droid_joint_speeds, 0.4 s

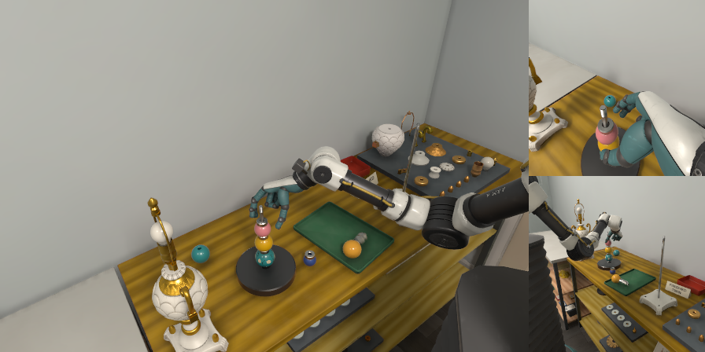R joints 20 24 93 41 -65 30, 578 -291 203, 17 57 -81, 96 -28 0, 66, tips 15 6 124, 24 88 126, 6 87 125, -10 41 66, -21 39 60. Torso joints 443. Base. Camera 302 373 855, 31 -75 -58, -94 -34 -6

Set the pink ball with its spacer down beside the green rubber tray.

[-0.02, -0.13, -0.09, -0.12, 0.10, -0.06, 0.31, 0.000, 0.000, 0.000, 0.000, 0.000, 0.000, 0.000, 0.000, 0.000, 0.000, 0.000, 0.000, 0.000, 0.000, 0.000, 0.000, 0.000, 0.000, 0.000]
